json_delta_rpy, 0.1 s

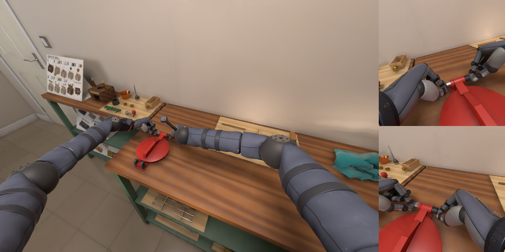R 675 97 31, 23 54 -81, 92 -38 0, 0, tips 15 41 124, 17 52 126, 6 43 71, -10 40 63, -21 39 57. L 712 189 29, 0 -54 -84, -90 36 -24, 0, tips 15 -38 124, 18 -50 125, 6 -43 71, -10 -41 63, -21 -39 57. Base. Head 0 40. Camera 136 1 561, 76 0 -65, 0 -100 0

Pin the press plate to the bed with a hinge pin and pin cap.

{"right": {"position": {"x": 1.0, "y": 1.1, "z": 0.9}, "index": {"index_x": 0.6, "index_y": 0.9, "index_z": 0.7}, "ring": {"ring_x": 0.0, "ring_y": 1.0, "ring_z": 0.3}}, "left": {"position": {"x": -1.0, "y": -1.0, "z": 0.2}}}
